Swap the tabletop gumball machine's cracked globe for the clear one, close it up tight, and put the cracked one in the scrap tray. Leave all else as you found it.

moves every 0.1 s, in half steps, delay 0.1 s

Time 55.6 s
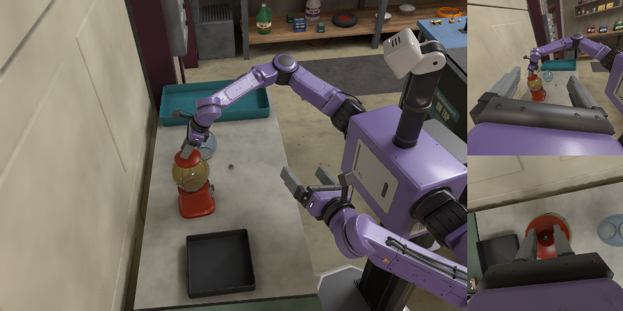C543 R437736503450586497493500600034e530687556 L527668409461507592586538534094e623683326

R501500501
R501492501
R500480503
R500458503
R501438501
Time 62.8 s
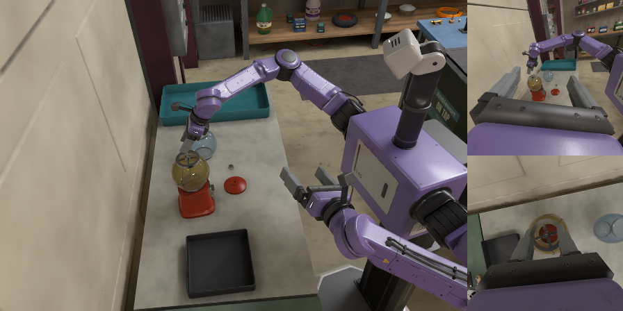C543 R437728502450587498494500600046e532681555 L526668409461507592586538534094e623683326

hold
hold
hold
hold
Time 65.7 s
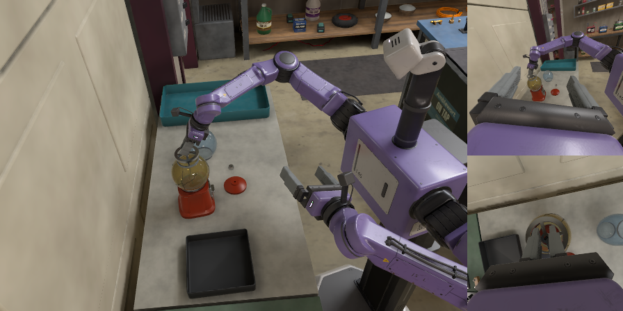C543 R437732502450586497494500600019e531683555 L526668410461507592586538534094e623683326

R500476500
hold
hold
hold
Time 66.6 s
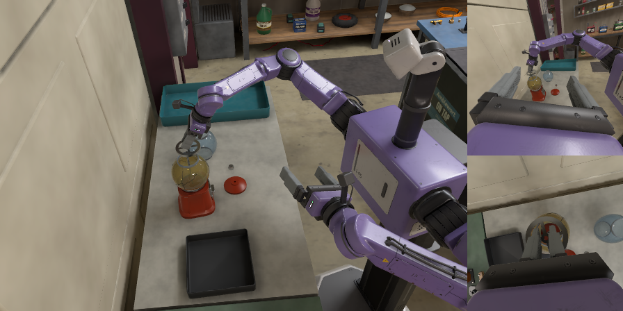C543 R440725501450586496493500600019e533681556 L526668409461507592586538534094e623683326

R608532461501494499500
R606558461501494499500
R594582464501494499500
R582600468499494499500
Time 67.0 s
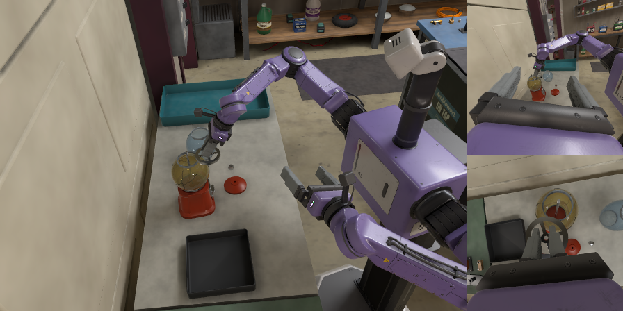C543 R459731494449586495489499599019e538683562 L527668409461507592586538534094e623683326

R569610472499494499500
R558616478499494499500
R549620481500494500500
R541624484500494500500
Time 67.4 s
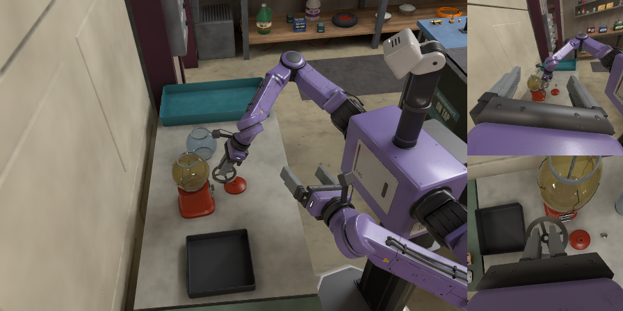C543 R471751489450586493486500599019e538689565 L527668410461507592586538534094e623683326

R532626487500494500500
R527628490500494500500
R521628493500494500500
R517624494499494499500
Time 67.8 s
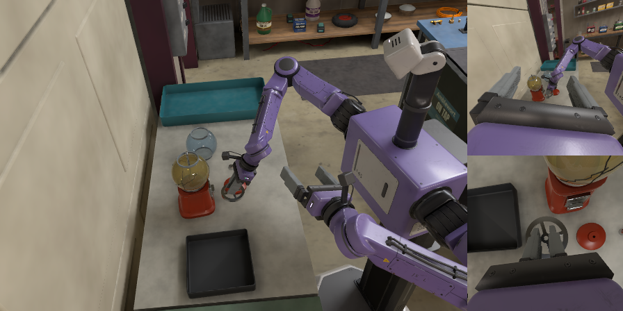C543 R477774486450586492482499598019e534694563 L527668409461507592586538534094e623683326

R511614497499494499500
R506600497500494500500
R503582500500494500500
R501566499500494500500
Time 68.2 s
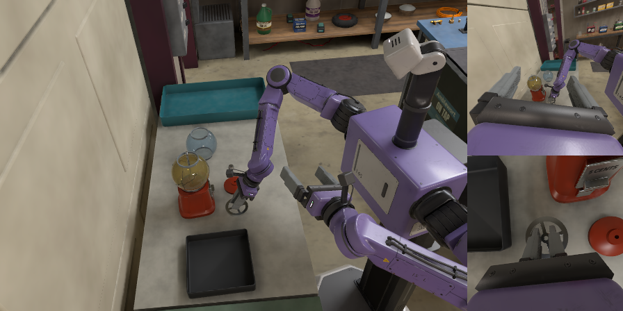C543 R479795485451587490479500598019e528699558 L527668410461507592586538534094e623683326

R500548500
R500532500
R500516500
hold
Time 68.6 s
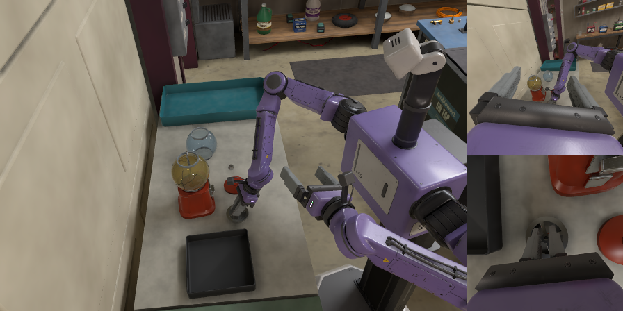C543 R479803485451587488476500597019e525703555 L527668409461507592586538534094e623683326

hold
R501502501500500500518
hold
hold
hold
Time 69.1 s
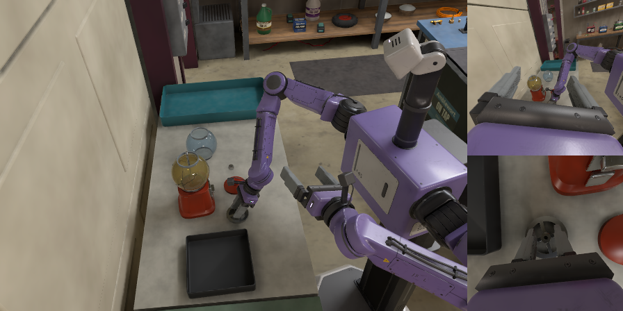C543 R479803485451587488476500597037e525703555 L527668409461507592586538534094e623683326

R500496500
R499480501501502501500
R497456500
R496424501499504501500
R493396501499506501540
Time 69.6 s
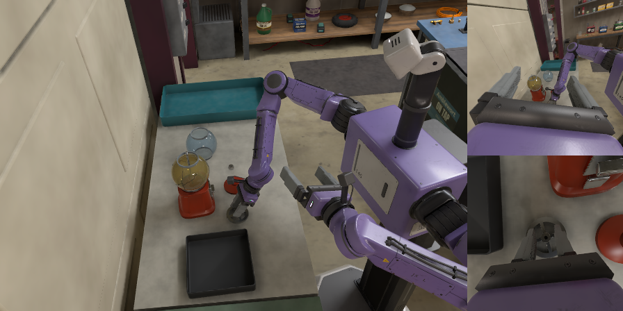C543 R479800486451586489477500597037e526702556 L526668409461507592586538534094e623683326

R487378504499506501540
R482374507501506501540
R473374510500506500527
R468376513500506500500
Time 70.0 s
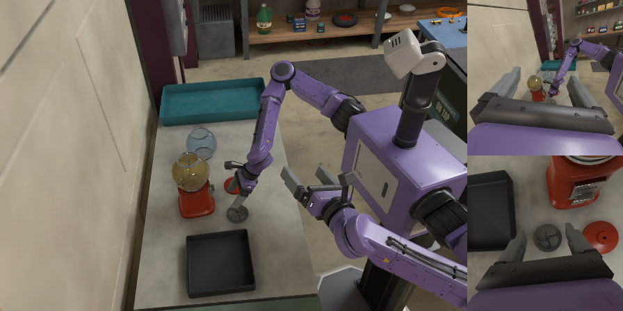C543 R477780486450586490480500598077e532696562 L527668409461507592586538534094e623683326

R459378516500506500500
R454380519501506501500
R448384522501506501500
R442386522500506500500
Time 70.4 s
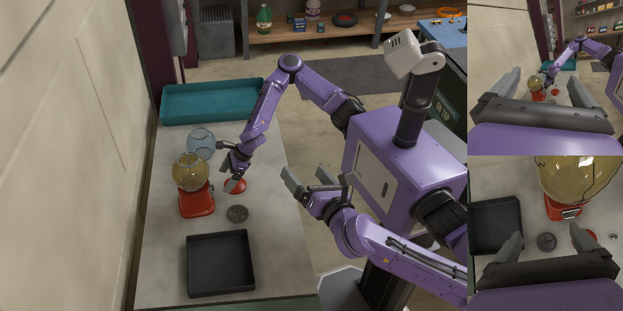C543 R470758489449586492484500599094e538691565 L527668409461507592586538534094e623683326

R435394526500506500500e500472489
R425400528500506500500e493476485
R416416535500508503500e486478478
R407432538e481474471
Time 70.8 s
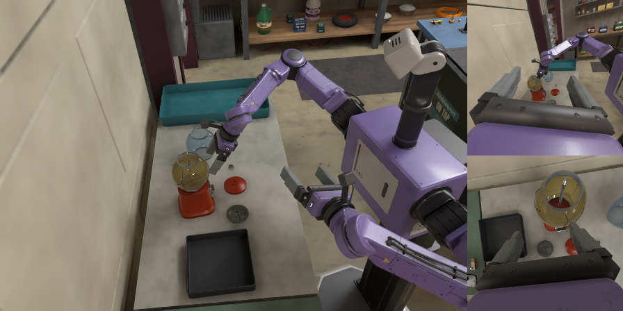C543 R459738494449586494488500599094e538686564 L527668409461507592586538534094e623683326

R408458536500506503500e477482469
R417480533501506501500e476486468
R437496525501506501500
R456500519500506503500
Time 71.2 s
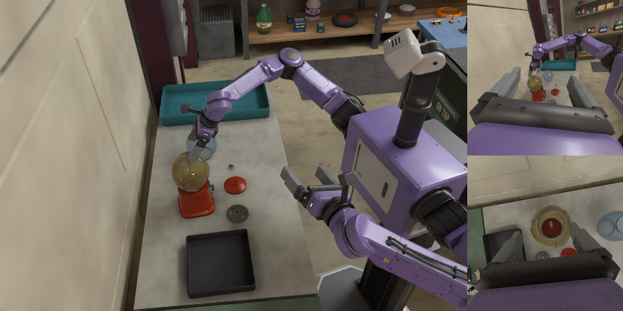C543 R443729500448585496491500600094e534682558 L527668409461507592586538534094e623683326

R479500510
hold
R499500501
hold
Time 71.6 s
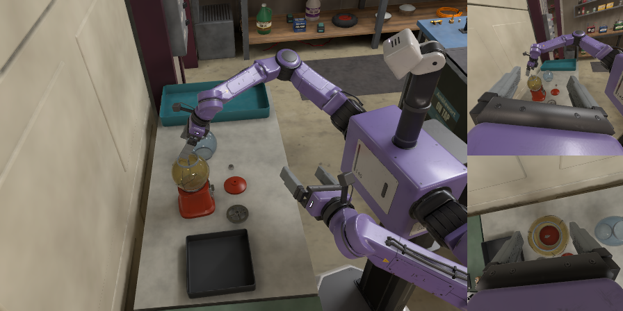C543 R437729503447585497494500600094e532682556 L526668409461507592586538534094e623683326

hold
hold
hold
hold
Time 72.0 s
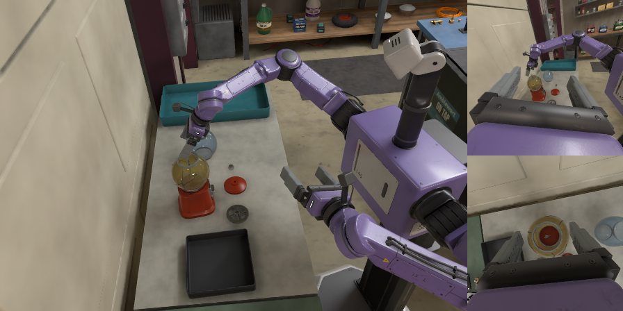C543 R437729503447585497494500600094e532682556 L526668409461507592586538534094e623683326

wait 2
R501518499
R501538496
R503560497
R501568499
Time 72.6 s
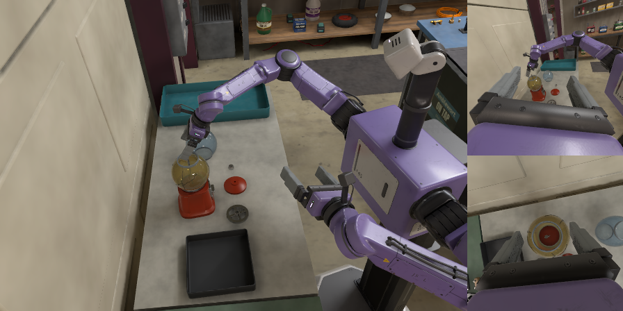C543 R437732502447585497494500600094e532683556 L527668409461507592586538534094e623683326

R500558500
R500542500
R500520500
hold
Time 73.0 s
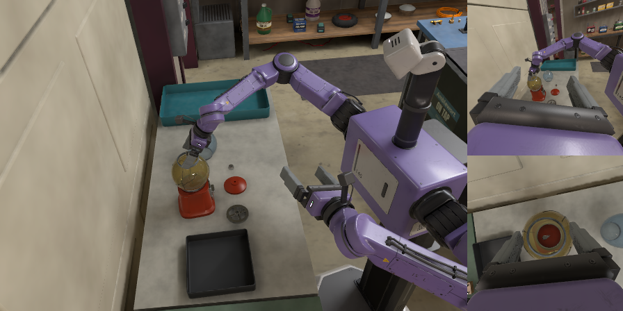C543 R437742502447585497494500600094e531686557 L526668410461507592586538534094e623683326

hold
R501500501499500499481
hold
R500500500
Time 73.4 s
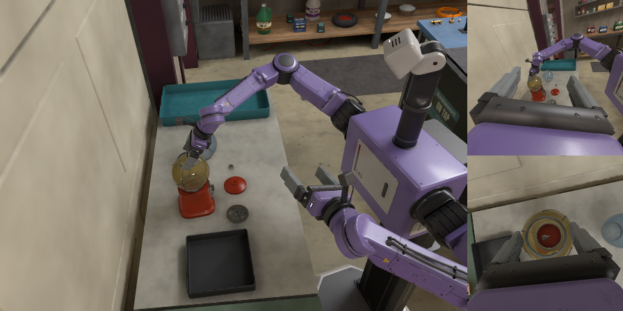C543 R437743502447585497494500600085e531686557 L527668409461507592586538534094e623683326

hold
R500498500
R500490500
R500478500
R500454500
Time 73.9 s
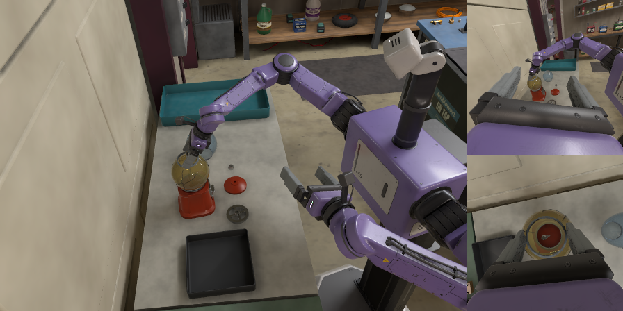C543 R437743502448585497494500600080e531686557 L526668409461507592586538534094e623683326

R501432499
R501408499
R501392499
R501380499
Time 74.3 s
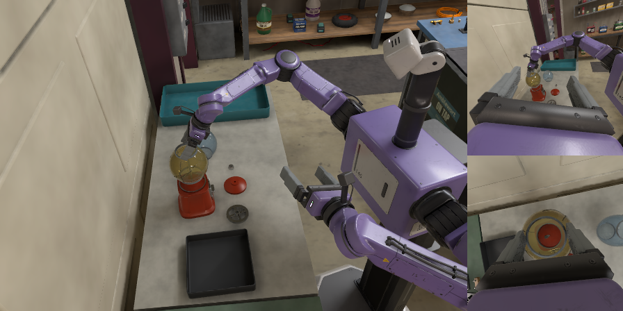C543 R437730502448585496494501600080e532683556 L526668410461507592586538534094e623683326

R500376500
R499376499
R500384500
R500404500
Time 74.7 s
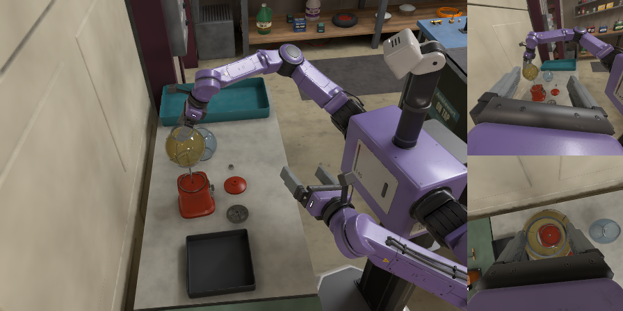C543 R437708502448585496494501600080e533676553 L527668410461507592586538534094e623683326

R500430500
R500462500
hold
hold
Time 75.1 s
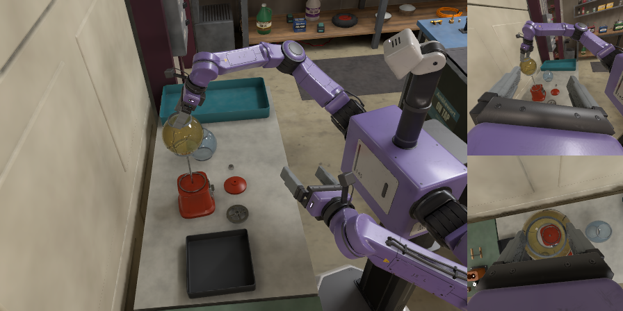C543 R437696502448585496494500600080e534670549 L527668409461507592586538534094e623683326

hold
hold
R508494480500496500500
R516488455500490500500
R530488418501486501500
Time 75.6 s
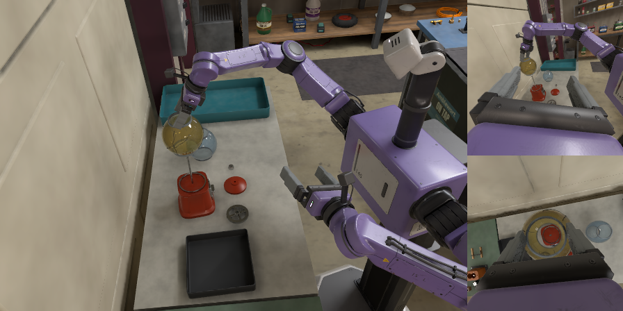C543 R438696501448585496493501600080e534670549 L526668410461507592586538534094e623683326

R538496392501484501500
R545520379500484500500
R544544381500484500500
R543564388500484500500
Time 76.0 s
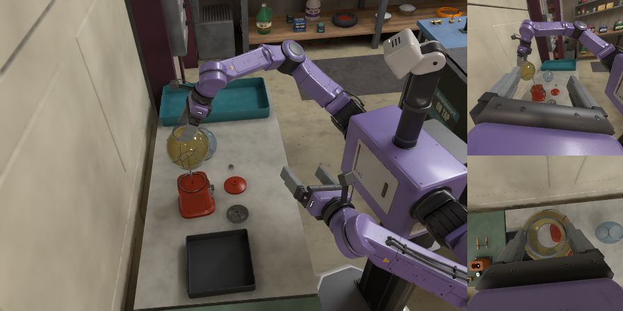C543 R444697482448585491483500599080e533667544 L527668409461507592586538534094e623683326

R538576395500484500500
R537584399499484499500
R537590402499484499500
R537594405499484499500
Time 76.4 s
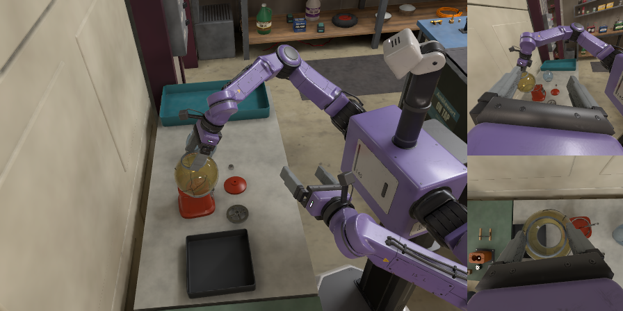C543 R451711463449585487474500597080e529669539 L526668410461507592586538534094e623683326

R534598408500484500500
R532602413500484500500
R530606418500484500500
R529610425500484500500
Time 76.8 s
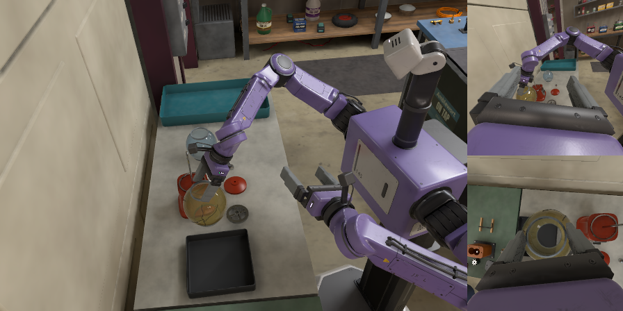C543 R457729446451585482465500594080e523672531 L527668409461507592586538534094e623683326

R527614429500484500500
R525618437499484501500
R521618447499484501500
R514614466500484500500
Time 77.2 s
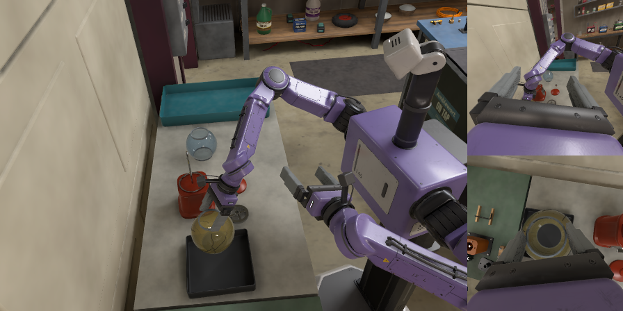C543 R462749433453585477456500590080e517679523 L527668409461507592586538534094e623683326

R507606484500484500500
R501590496500484500500
R501574501500484500500
R501552501
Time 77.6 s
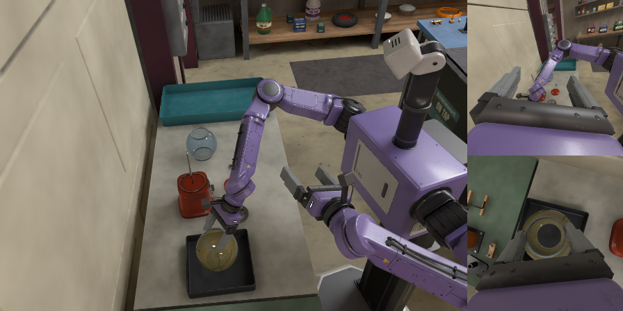C543 R463768430455585472447500585080e513688518 L526668409461507592586538534094e623683326

R501536501
R500518500
hold
R501502501500500500500
